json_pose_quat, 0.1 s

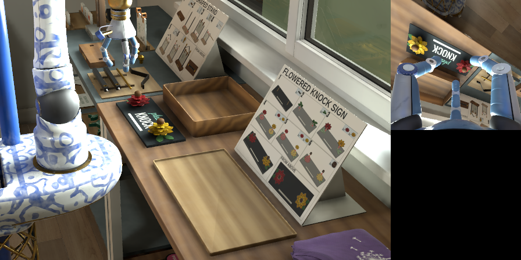R 314 296 208, 0 0 -100, 1 100 0, 64, tips 0 -40 146, 34 20 147, -35 20 147. Base. Camera -149 -1531 930, 32 83 -46, 93 -36 2
{"arm": {"position": [0.314, 0.296, 0.208], "rotation": [0.001, 0.006, 1.000, -0.002], "gripper": 0.064, "thumb": [0.000, -0.040, 0.146], "index": [0.034, 0.020, 0.147], "middle": [-0.035, 0.020, 0.147]}, "base": [0.000, 0.000, 0.000]}

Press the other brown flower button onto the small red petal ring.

{"done": true}
